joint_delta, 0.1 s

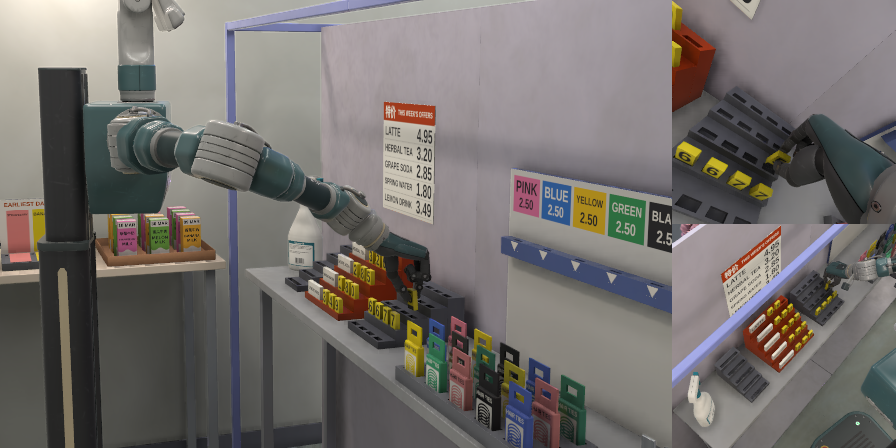R joints 94 64 -116 111 35 -36 68, 577 -214 96, 20 5 -98, 96 21 20, 0, tips 15 35 124, 17 55 126, 7 44 70, -10 40 62, -21 40 56. Torso joints 622. Base. Camera 219 -1996 519, 12 98 -16, 99 -12 0

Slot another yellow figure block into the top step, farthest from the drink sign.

R520461510520522445518500t501511496i501491497m500500497r500500497l501501499 T508 B500500500
